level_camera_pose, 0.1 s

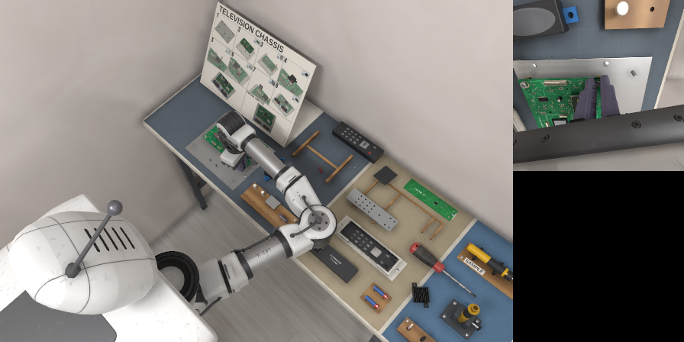R -174 1254 723, 0 100 0, -55 0 -83, 8. Base. Camera 1282, -9 87 49, 99 10 0
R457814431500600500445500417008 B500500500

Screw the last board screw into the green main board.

R457814431500600500445500416023
